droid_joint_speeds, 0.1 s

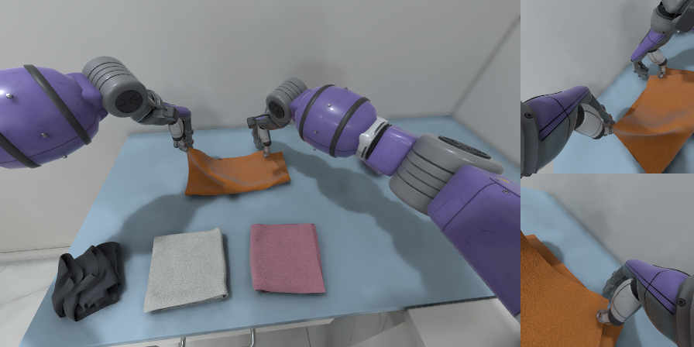R joints 99 19 -70 63 52 -60 27, 687 -65 851, -4 -1 -100, 96 28 -4, 34, tips 15 22 124, 21 71 126, 4 71 125, -13 72 122. L joints 109 42 -82 91 62 -60 36, 629 135 922, 0 0 -100, -95 31 0, 0, tips 14 -44 124, 22 -52 126, 4 -43 123, -13 -47 122. Torso joints 390. Base. Head -6 46. Camera 180 -8 1270, 69 -7 -72, -10 -100 0

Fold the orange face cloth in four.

[-0.03, -0.02, 0.00, -0.05, -0.01, 0.05, -0.03, 0.64, 0.000, 0.000, 0.000, 0.000, 0.000, 0.000, 0.000, 0.000, 0.000, 0.000, 0.000, 0.000, 0.00, 0.00, 0.00, 0.00, 0.00, 0.00, 0.00, 1.00, 0.000, 0.000, 0.000, 0.000, 0.000, 0.000, 0.000, 0.000, 0.000, 0.000, 0.000, 0.000, 0.000, 0.000, 0.000, 0.00, 0.00, 0.00]
